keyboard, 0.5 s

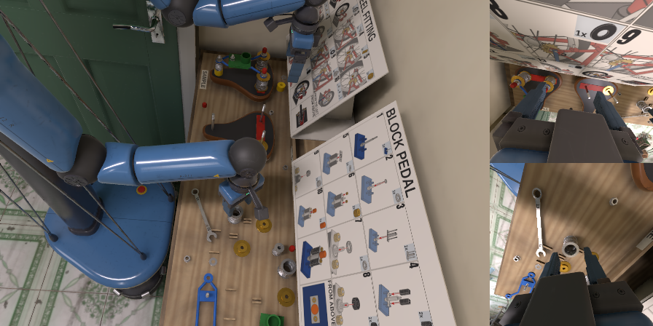R 65 770 350, 0 100 0, 79 0 61, 47. L 203 641 723, 0 100 0, -3 0 -100, 94. Base. Camera 865, 9 85 52, 99 -11 0

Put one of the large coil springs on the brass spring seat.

R> a1 f11 s3
